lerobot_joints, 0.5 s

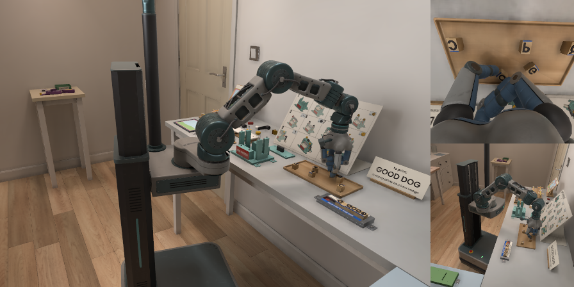R joints 76 -72 39 77 0 63 -67, 565 -193 33, 0 0 -100, 45 89 0, 26, tips 0 -22 157, -23 0 94, 0 22 157, 16 0 122. Torso joints 498. Base. Camera -178 -1048 528, 28 89 -36, 96 -29 2
{"j1.pos": 75.8, "j2.pos": -71.8, "j3.pos": 39.2, "j4.pos": 77.4, "j5.pos": 0.0, "j6.pos": 63.5, "j7.pos": -67.1, "grip.pos": 16, "thumb_x.pos": 0.0, "thumb_y.pos": -22.3, "thumb_z.pos": 157.4, "index_x.pos": -22.6, "index_y.pos": 0.0, "index_z.pos": 94.0, "middle_x.pos": 0.0, "middle_y.pos": 22.3, "middle_z.pos": 157.1, "ring_x.pos": 16.5, "ring_y.pos": 0.0, "ring_z.pos": 121.7, "t1.pos": 497.7, "forward.pos": 0.0, "left.pos": 0.0, "turn_left.pos": 0.0}

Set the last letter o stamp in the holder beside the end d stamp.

{"j1.pos": 75.8, "j2.pos": -71.9, "j3.pos": 39.1, "j4.pos": 77.4, "j5.pos": 0.0, "j6.pos": 63.5, "j7.pos": -67.1, "grip.pos": 2, "thumb_x.pos": 0.0, "thumb_y.pos": -15.7, "thumb_z.pos": 157.7, "index_x.pos": -23.4, "index_y.pos": 0.0, "index_z.pos": 98.3, "middle_x.pos": 0.0, "middle_y.pos": 14.8, "middle_z.pos": 157.6, "ring_x.pos": 24.8, "ring_y.pos": 0.0, "ring_z.pos": 105.8, "t1.pos": 497.7, "forward.pos": 0.1, "left.pos": 0.0, "turn_left.pos": 0.0}
